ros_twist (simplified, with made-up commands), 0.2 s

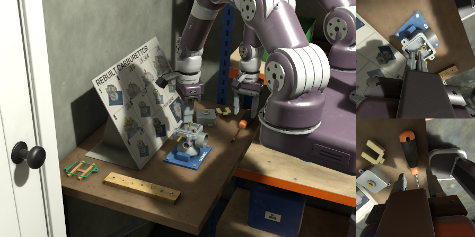R 371 -292 63, -1 1 -100, -99 -15 0, 50. L 447 -32 132, 0 1 -100, -76 64 1, 8. Base. Camera -231 1104 852, 46 -74 -48, -84 -54 3

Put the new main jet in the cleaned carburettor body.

right_twist: {linear: {x: 0.000, y: 0.000, z: 0.000}, angular: {x: 0.00, y: 0.00, z: 0.00}}
right_gripper: {position: 0.050}
left_twist: {linear: {x: -0.003, y: 0.002, z: 0.000}, angular: {x: -0.01, y: 0.06, z: -2.16}}
left_gripper: {position: 0.006}
cmd_vel: {linear: {x: 0.000, y: 0.000}, angular: {z: 0.00}}
